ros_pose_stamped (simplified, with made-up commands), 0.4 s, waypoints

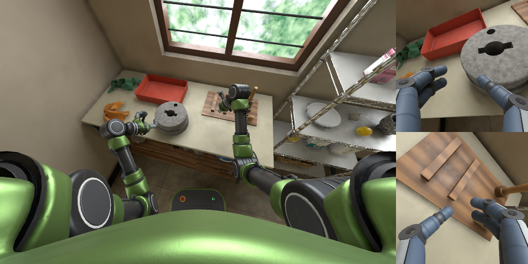R 648 -183 142, 55 -23 -80, 38 -79 48, 28, tips 0 -23 146, 12 22 147, -12 22 146. L 534 277 181, 83 -3 -55, -32 -85 -43, 47, tips 0 33 145, 12 -32 146, -12 -32 147. Base. Camera 99 1 795, 49 0 -87, 0 -100 0
right_pose: {position: {x: 0.6481, y: -0.1831, z: 0.1422}, orientation: {x: 0.913, y: 0.261, z: 0.248, w: 0.195}}
right_gripper: {position: 0.0279}
right_thumb: {thumb_x: 0.0000, thumb_y: -0.0232, thumb_z: 0.1456}
right_index: {index_x: 0.0115, index_y: 0.0217, index_z: 0.1466}
right_middle: {middle_x: -0.0115, middle_y: 0.0220, middle_z: 0.1463}
left_pose: {position: {x: 0.5336, y: 0.2766, z: 0.1811}, orientation: {x: -0.844, y: 0.250, z: -0.459, w: 0.116}}
left_gripper: {position: 0.0471}
left_thumb: {thumb_x: 0.0000, thumb_y: 0.0326, thumb_z: 0.1452}
left_index: {index_x: 0.0115, index_y: -0.0316, index_z: 0.1465}
left_middle: {middle_x: -0.0115, middle_y: -0.0315, middle_z: 0.1465}
base: {forward: 0.0000, left: 0.0000, turn_left: 0.000}

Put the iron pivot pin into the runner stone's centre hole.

right_pose: {position: {x: 0.6752, y: -0.2494, z: 0.1419}, orientation: {x: 0.968, y: 0.117, z: 0.166, w: 0.146}}
right_gripper: {position: 0.0280}
right_thumb: {thumb_x: 0.0000, thumb_y: -0.0234, thumb_z: 0.1457}
right_index: {index_x: 0.0115, index_y: 0.0220, index_z: 0.1467}
right_middle: {middle_x: -0.0115, middle_y: 0.0217, middle_z: 0.1462}
left_pose: {position: {x: 0.5263, y: 0.2638, z: 0.1866}, orientation: {x: -0.912, y: 0.104, z: -0.393, w: 0.056}}
left_gripper: {position: 0.0473}
left_thumb: {thumb_x: 0.0000, thumb_y: 0.0329, thumb_z: 0.1452}
left_index: {index_x: 0.0115, index_y: -0.0310, index_z: 0.1464}
left_middle: {middle_x: -0.0115, middle_y: -0.0309, middle_z: 0.1464}
